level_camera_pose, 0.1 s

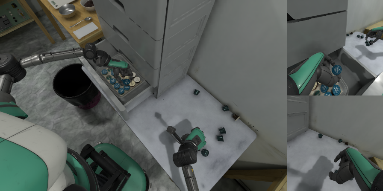R 193 765 161, -7 96 26, 84 -9 53, 22, tips 15 21 124, 15 73 125, 7 43 74, -10 40 66, -21 39 59. L -107 690 410, 18 87 -46, -91 -2 -41, 13, tips 17 -28 124, 16 -67 125, 6 -45 63, -10 -43 56, -22 -42 51. Base. Camera 850, -2 90 43, 100 3 0
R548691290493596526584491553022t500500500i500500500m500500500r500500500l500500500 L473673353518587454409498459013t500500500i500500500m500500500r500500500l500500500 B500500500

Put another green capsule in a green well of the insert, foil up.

R551693289500599513582493557022i500499500 L467678359514589458404502473000t501491498i501510498
